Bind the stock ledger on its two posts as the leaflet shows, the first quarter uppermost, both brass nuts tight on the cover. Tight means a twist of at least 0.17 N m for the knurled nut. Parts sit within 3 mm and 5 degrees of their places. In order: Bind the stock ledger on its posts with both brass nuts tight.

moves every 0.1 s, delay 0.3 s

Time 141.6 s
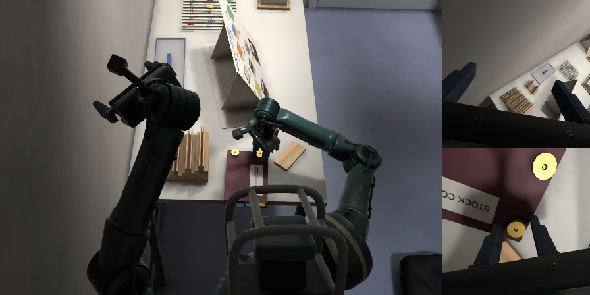C554 R535825479500600500450500587042e600788448 L455671410450552569573482566110e457700330

R504475498e504484501
R509469495e507480500
R518466491e517477495
R526467486e522479491
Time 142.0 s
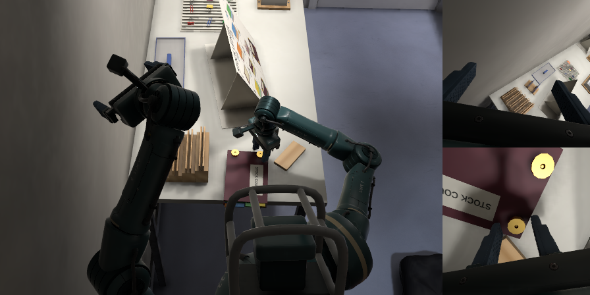C554 R535822479500600500450500587042e600787448 L455671410450552569573482566110e457700330

R533468482
R536469481
R531475484
R522482488
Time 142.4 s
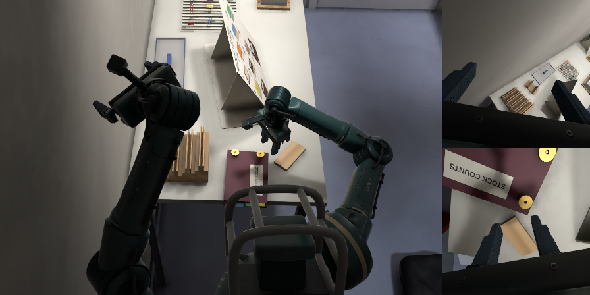C554 R542808475500600500450500587042e607777446 L455671410450552569573482566110e457699330

R511491494
R504497498
hold
hold
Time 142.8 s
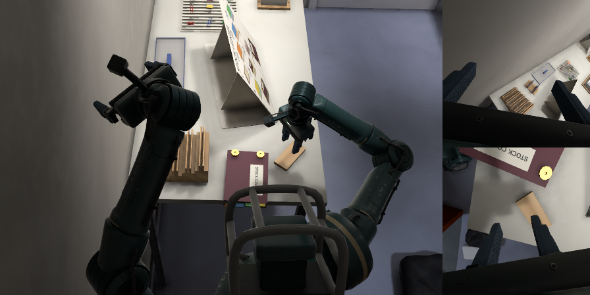C554 R554798469499600500451499587042e617774440 L455671410450552569573482566110e457699330

hold
hold
hold
hold
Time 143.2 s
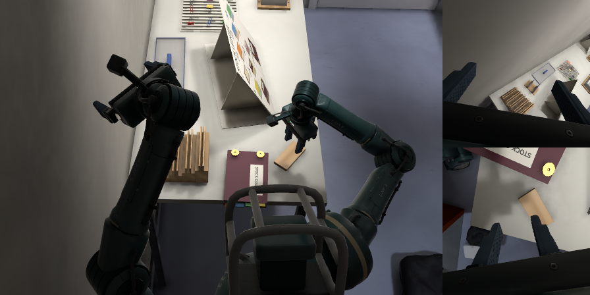C554 R556796468499600500450500587042e617773440 L455671410450552569573482566110e457699330

hold
hold
hold
hold
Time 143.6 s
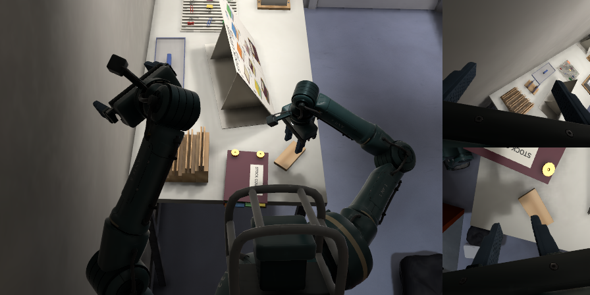C554 R556797468500600500451500587042e617773440 L455671410450552569573482566110e457699330

done
